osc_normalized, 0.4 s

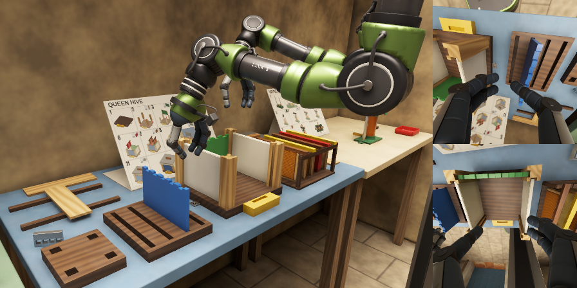R 482 -110 282, -9 14 -99, -32 -94 -10, 74, tips 0 -46 145, 12 45 147, -12 45 147. L 496 163 200, 11 -23 -97, 36 92 -17, 19, tips 0 18 144, 12 -18 146, -12 -18 146. Base. Camera 114 828 455, 40 -87 -29, -90 -43 3

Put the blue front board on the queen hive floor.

[0.003, -0.002, 0.002, 0.000, 0.000, 0.000, -0.20, 0.000, 0.000, 0.000, 0.000, 0.000, 0.000, 0.000, 0.000, 0.000, 0.209, 0.147, -0.141, 0.163, 0.167, -0.033, 0.69, 0.000, 0.051, 0.022, 0.000, -0.032, 0.013, 0.000, -0.033, 0.013, 0.000, 0.000, 0.000]
